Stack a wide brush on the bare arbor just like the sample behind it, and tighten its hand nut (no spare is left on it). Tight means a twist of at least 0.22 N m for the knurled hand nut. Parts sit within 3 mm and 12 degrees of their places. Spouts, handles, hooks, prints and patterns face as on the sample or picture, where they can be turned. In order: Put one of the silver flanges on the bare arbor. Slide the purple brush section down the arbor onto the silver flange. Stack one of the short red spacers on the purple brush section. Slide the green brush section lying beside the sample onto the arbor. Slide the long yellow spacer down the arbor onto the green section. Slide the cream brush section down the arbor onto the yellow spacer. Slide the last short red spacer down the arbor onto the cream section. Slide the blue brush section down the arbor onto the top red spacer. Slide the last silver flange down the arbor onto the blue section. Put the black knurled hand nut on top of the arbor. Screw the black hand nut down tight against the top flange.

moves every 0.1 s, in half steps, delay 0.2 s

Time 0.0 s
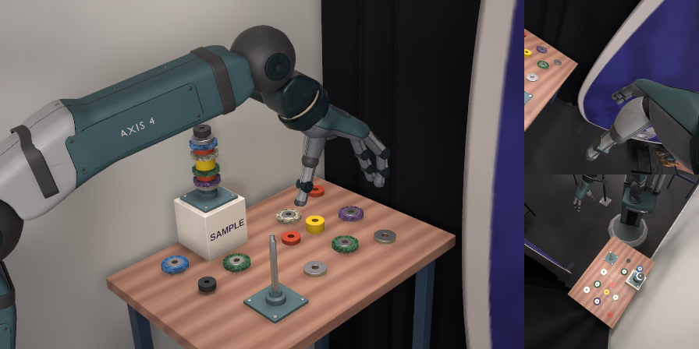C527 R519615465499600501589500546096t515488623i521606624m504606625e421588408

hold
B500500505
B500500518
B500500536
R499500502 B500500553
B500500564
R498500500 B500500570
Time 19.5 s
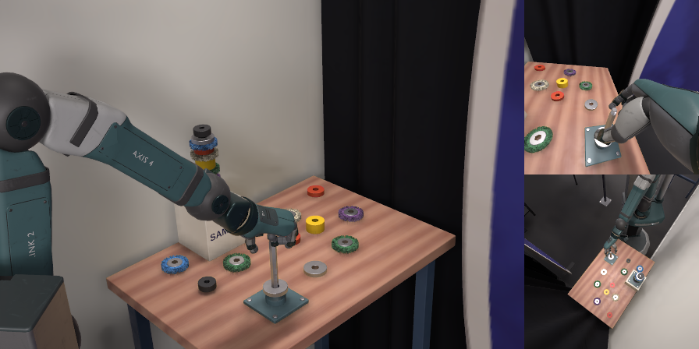C527 R495676529493589545599500515031t516515625i516578626m506544573e416577453

R518466533504500501500
R531478554506500501500
R546490574509502502500
R553500586511502502500
R556510592513502501500
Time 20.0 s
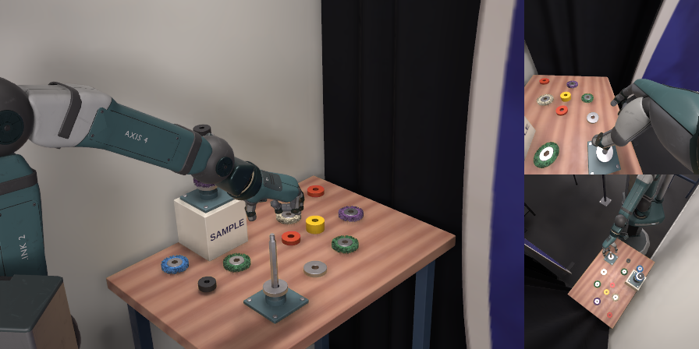C527 R498663535493588547599500515046t515505625i515588626m506544574e415577452

R557516594513502501500
R557520594513502501500
R558526593510502500500
R556530592510502500500
R556534590510502500500
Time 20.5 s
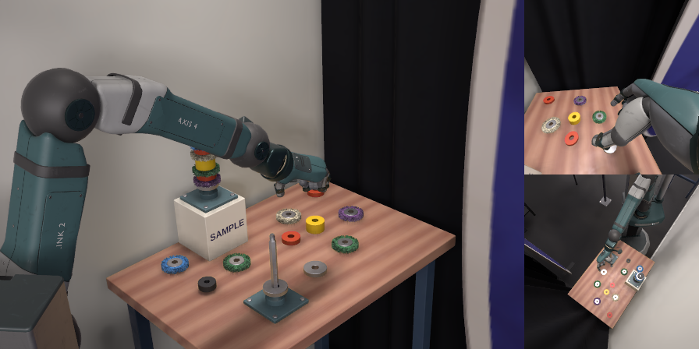C527 R512665559492583555599501513046t515505625i515589626m506544574e432582469

R555536588510502500500
R555542588510502500500
R553548586512502499500
R552552582512504499500
R551560579512504499500
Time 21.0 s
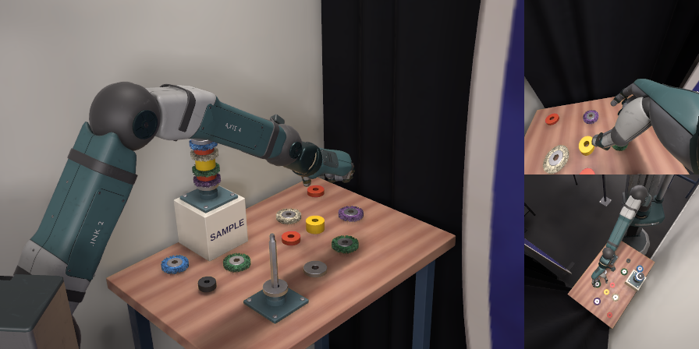C527 R527674583492578561599501512046t515505625i515589626m506544575e448595487

R548566573512504499500
R538572559510504500500
R528570541508504500500
R516560523506502499500
R509544510
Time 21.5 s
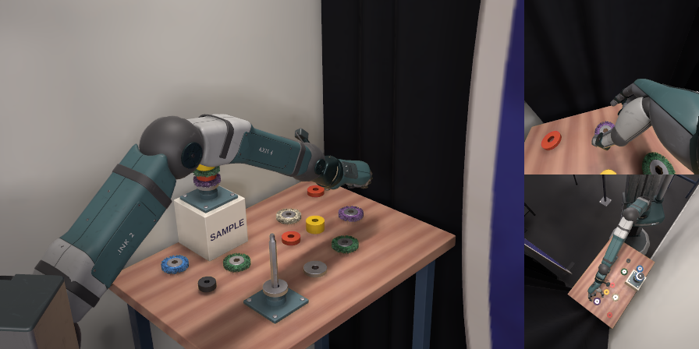C527 R538689602493573569600500509046t515505625i515589626m506544575e460615502

R502522501
R502508500
hold
hold
hold
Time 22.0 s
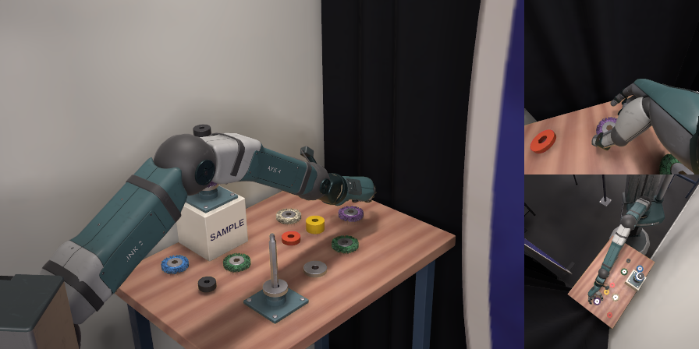C527 R541699606494571570600500508046t515505625i515589626m506544575e463623506

R500516498
R501530498
R501536498
R500530498
R500524498
R500520500
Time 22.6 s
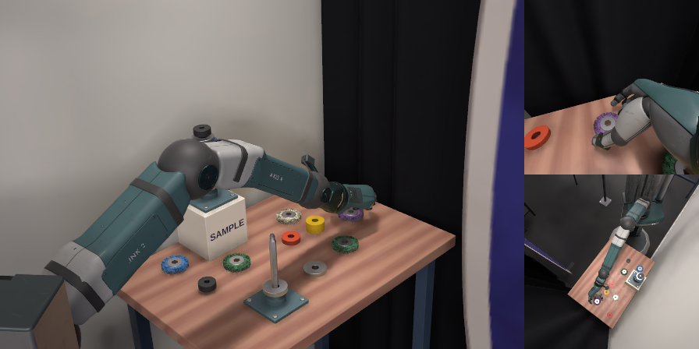C527 R541704605494571570600500508046t515505625i515589626m506544575e463626507

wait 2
R500500500
hold
Rt500505500i500496500
hold
Ri500496500
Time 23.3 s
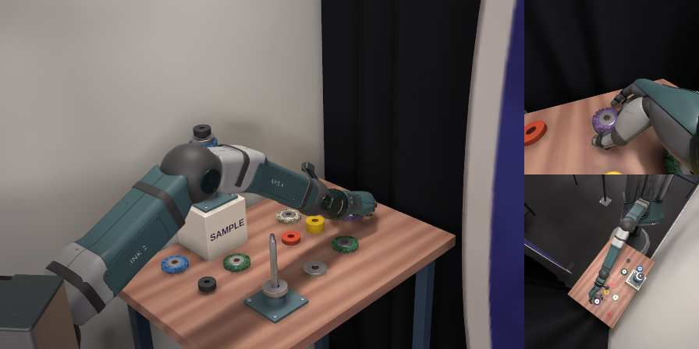C527 R541708605494571570600500508046t515505625i515588626m506544575e464628507

Rt500504500i500496500
Ri500496500
Rt500503500i500496500
Rt500503500i500496500
Rt500501500i500499500
Rt500505500i500495500m500500498
Rt500507499i501493499m500500497
Rm500500497
R500498500494496499500t500509499i501492499m500500497
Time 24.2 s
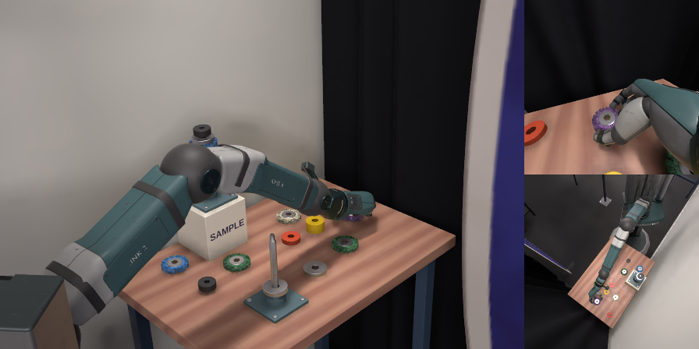C527 R541707605494571570600500508036t516511625i515581626m506544574e464628507

R500498502485492499500m500500497
R501496504477486497500m500500497
R501496506470482497500m500500497
R501496506468478493500
R501496506468474493500m500500497
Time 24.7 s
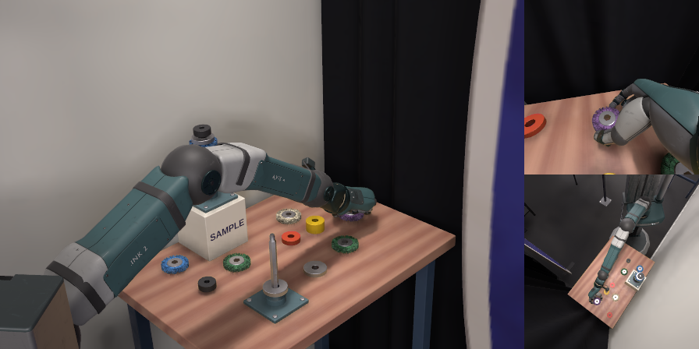C527 R541707605491579561599500515035t516512624i516580625m506544569e464629508

R501498506469472491500
R501498506471472490500m500500497
R499498504473472490500
R499498504477472489500
R499500504481476490500m500501498
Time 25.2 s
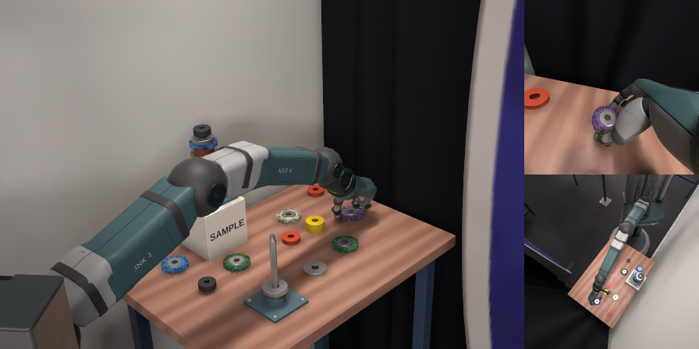C527 R541707606486593534593500538035t516512624i516580625m506544565e466636510

R500498502486482493500
R500484500
R497464497
R491440486502502501500
R485424473505506503500
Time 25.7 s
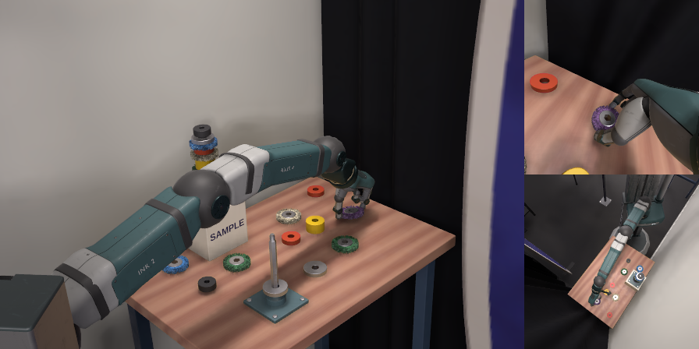C527 R541706606488597520585500552035t516512624i516580625m506545563e467642512

R475414454507510503500
R466414440507512504500
R459420427507514504500
R455428420508514506500
R452436415507514504500
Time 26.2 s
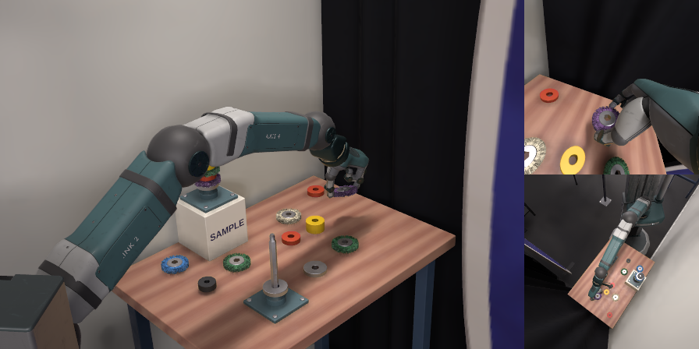C527 R535685596488596526589499545035t515512624i516580625m506545562e461618504

R449442413507512504500
R449448411507512504500
R448452409505514505500
R446458408507514504500
R445464406507514504500
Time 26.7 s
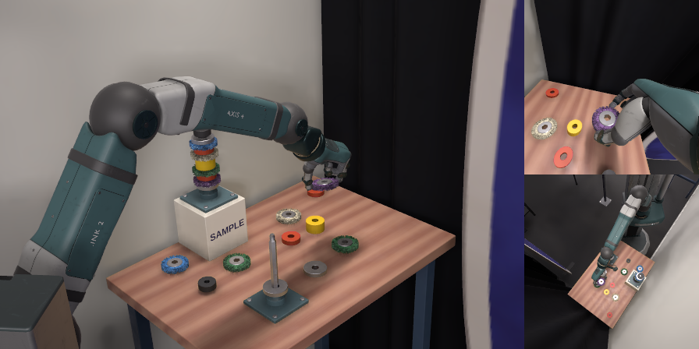C527 R522670574488593535594499534035t515512624i516580625m506545562e446593485

R445472404507514504500
R444482400509516504500
R442494400511518504500
R444504400511518504500t502508500i500492500
R448510407511518504500
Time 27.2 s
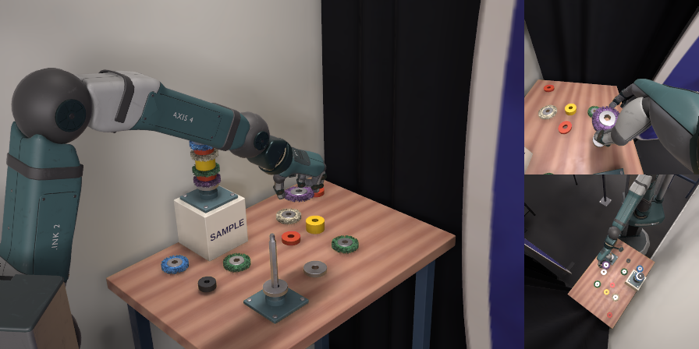C527 R508662549491589544598499521035t515512624i516580625m506545562e428580465

R454512418509516502500
R465512438507512503500
R476508456504508501500
R489504478502504501500
R496502493
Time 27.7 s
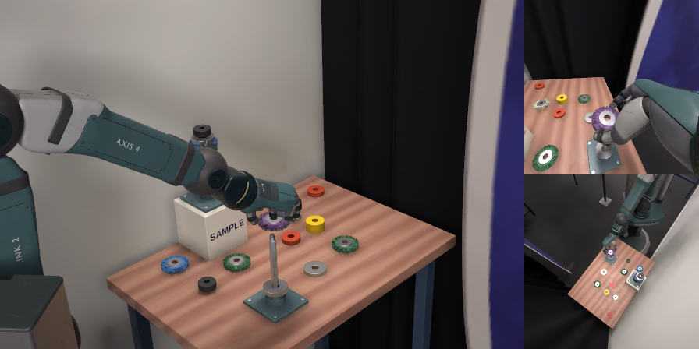C527 R496665529497585553600500507035t517512625i515580626m506545562e411577449

Rt499508499
R502500500498500500500
hold
hold
R500506502498498500500
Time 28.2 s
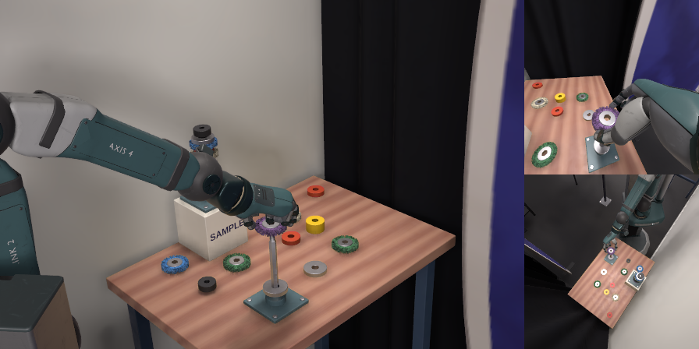C527 R495665527497585553600500506035t516512624i515580626m506545562e409577447

R499512502494496499500
R500516502494496499500
R500516500
R500518500
R498518500500500500500
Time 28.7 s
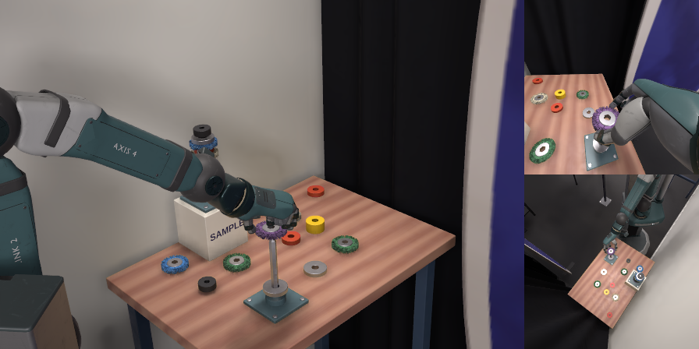C527 R495668527496586550600500508035t516512624i515580626m506545562e410577448

R500518500
R500520500
R500522500
R500526500
R500534498
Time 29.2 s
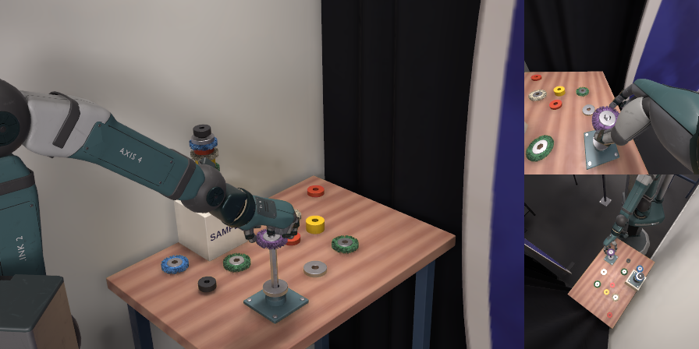C527 R495672527496586550600500508035t516513624i515581626m506545562e413577450

R500542498
R500554500
R500562500
R500562500
R500556498
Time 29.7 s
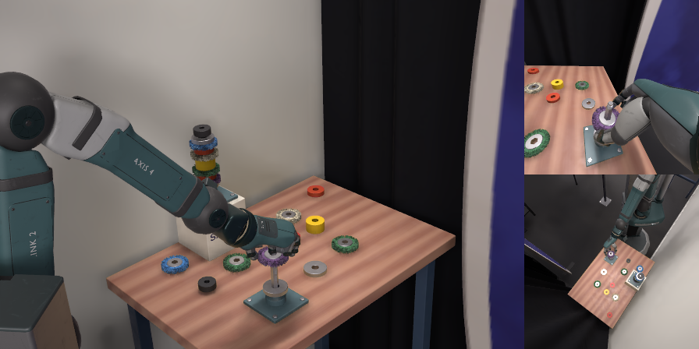C527 R495683527496586550600500508035t516513624i515581626m506545562e419578455

R498544499
R500534498
R500524500
R500518500
hold
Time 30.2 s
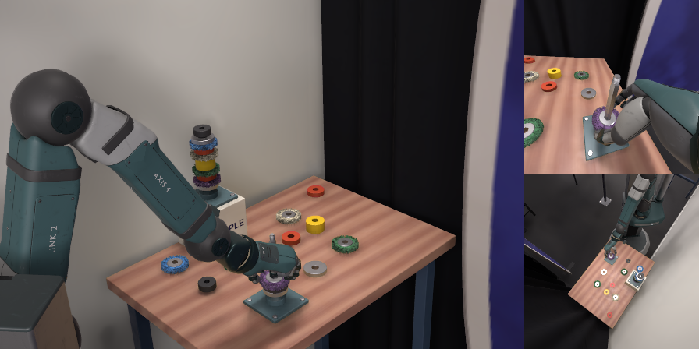C527 R495695527496586550600500508035t516513624i515581626m506545562e428580463

hold
hold
hold
Rt500505500i500494499
Rt500501500i500499500
R500498500t500498500i500502500
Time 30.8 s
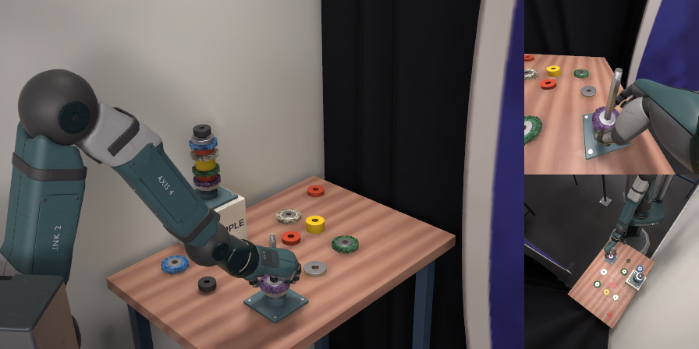C527 R495697527496586550600500508035t516513624i515581626m506545562e430581464

R500494500t500497500i500504500
R500478500t500494500i500506500m500500501
R500460500m500499506
R500434500i500502500
R500412500m500500506
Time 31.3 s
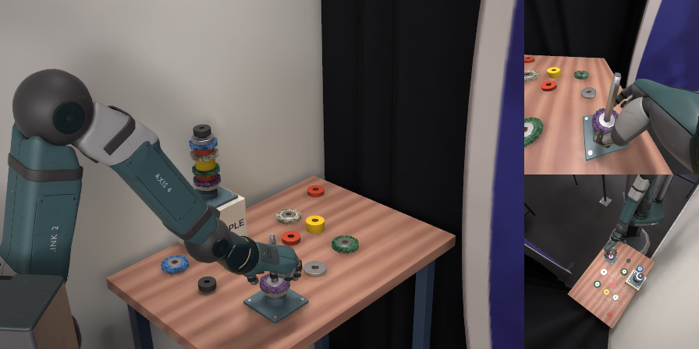C527 R495694527496586550600500508042t516508624i515586626m506545563e429580463

R498398500m500500506
R498398500m500500505
R501412504500498500500m500500504
R503432512m500500502
R506458536502496500500
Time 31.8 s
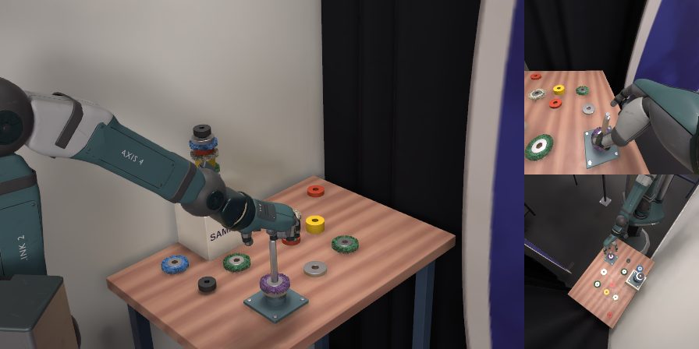C527 R495671527496586550600500508044t516506624i515587626m506544573e414577451

R512476563504494501500
R518500588504490501500
R520516606506490501500
R520532612506490501500
R519542610506490501500
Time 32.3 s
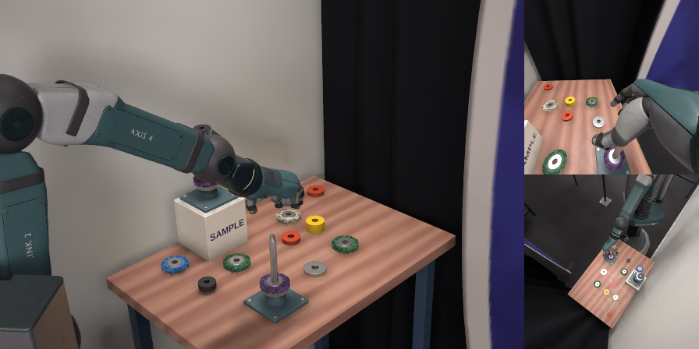C527 R498664541492585552599500514044t516506624i515587626m506544574e416577453

R518554607506492501500
R518562603506492501500
R516574595506494501500
R515582585506496501500
R511588567506496499500
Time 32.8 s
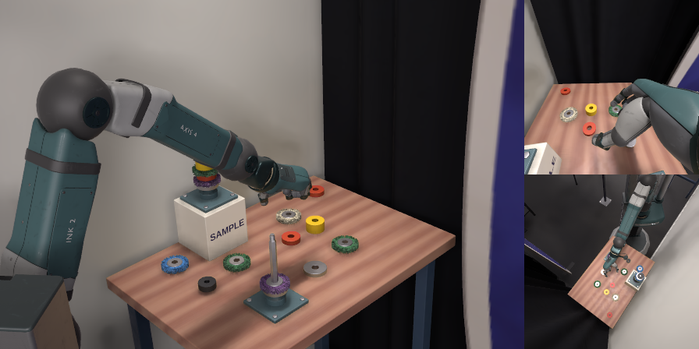C527 R503676569487583555598501522044t516506624i515587626m506544574e433583474

R509586547506498499500
R504572526
R503552512
R500530502
hold
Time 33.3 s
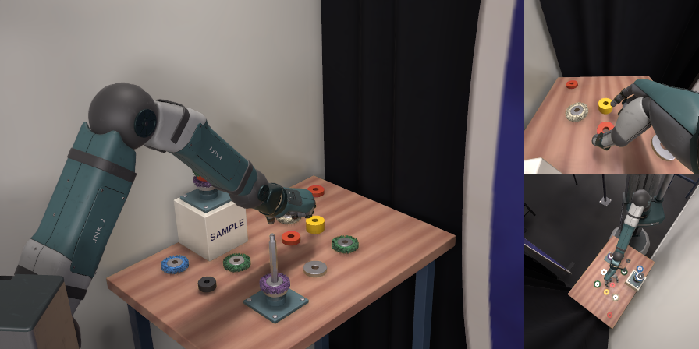C527 R505696582486581557597500524044t516506624i515587626m506544574e444595491

hold
hold
hold
R500514500t499505500i500497500
R500530500
R500536500t500505500i500496500
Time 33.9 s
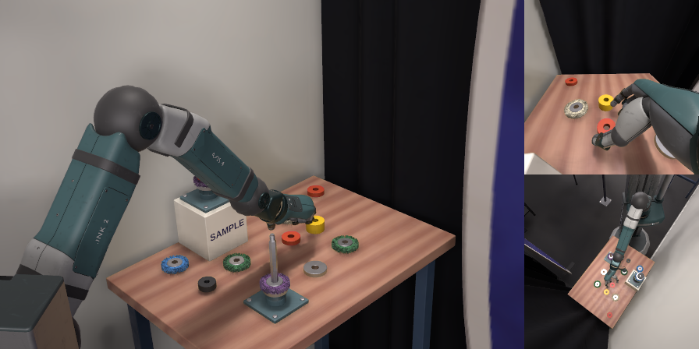C527 R505699582486581558597500524044t516506624i515587626m506544574e446597493

R500532498t500503500i500497500
R500524498t500503500i500497500
R502518500t501513499i501488499m500500498
R502510500t500504500i500496500m500500499
Rt500498500i500502500m500500501
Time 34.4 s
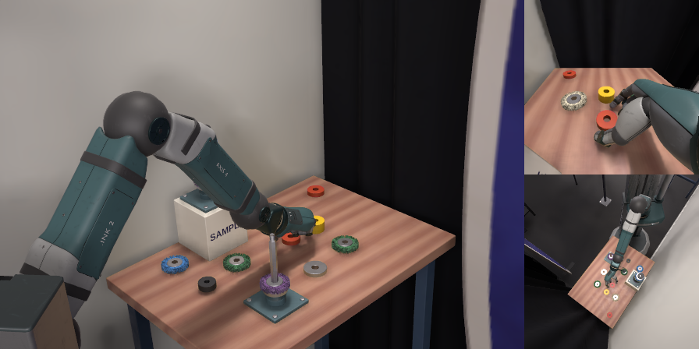C527 R505707582486581557597500524035t515512624i515582626m506544574e448601496

hold
Rt500494500m500500501
Rt500504500i500495500
Ri500495500
Ri500495500
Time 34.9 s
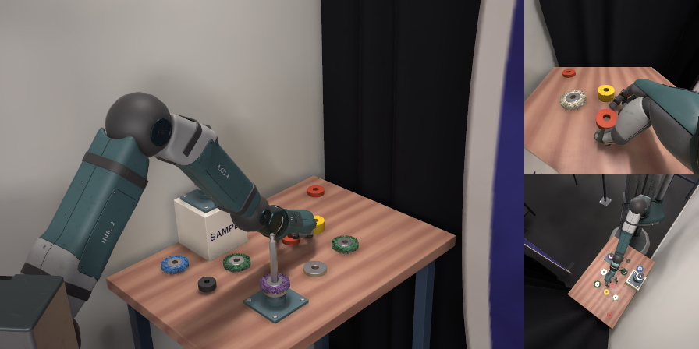C527 R505707582486581557597500524035t515513624i515581626m506544574e449601496

Rt500504500i500494500
Rt500504500i500494500
Ri500494500
Rt500499500i500498500
Rt500505499i500494498m500500499
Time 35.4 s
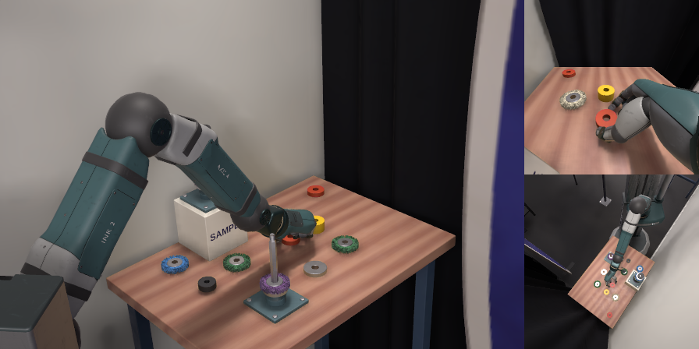C527 R505707582486581557597500524024t516519624i515572626m506544574e449601496

Rt500510498i501489497m500500497
Rt500514498i501487497
R500498500m500500497
R500484500t501514498m500500497
R500468498m500500497
R498446490i502487497m500500497
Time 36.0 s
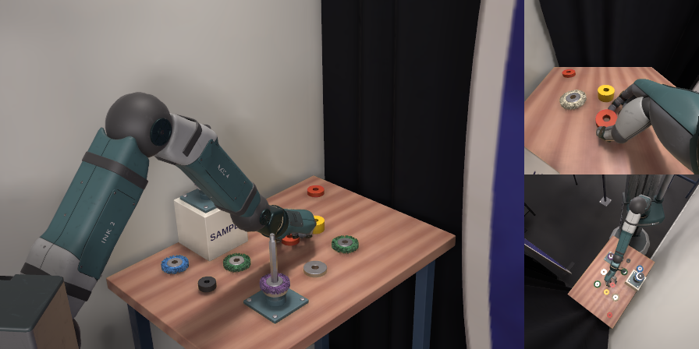C527 R505707582486581557597500524022t515520624i515570625m506544571e449601496

R496428482500502500500
R493414469m500500497
R490410455500504500500
R489412443498506500500m500500497
R487416435498506500500
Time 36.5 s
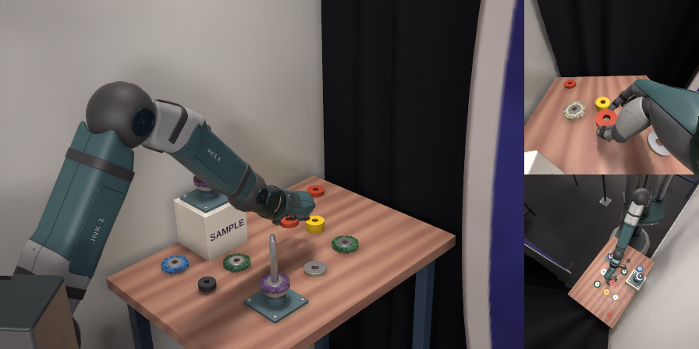C527 R505695580487581558597500523022t515520624i515571625m506544568e443593488

R485422427498506500500
R484428422498508500500m500501498
R485436415498510500500
R483446409500510500500
R482460404500512500500
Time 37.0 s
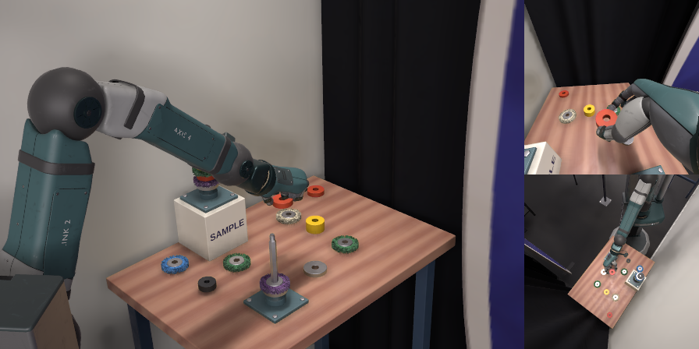C527 R502673563490581558598500518022t515520624i515571625m506544564e429581469

R481476400498514500500
R484496405498514500500
R487512417500512500500
R489516437500510500500
R494512456499508502500
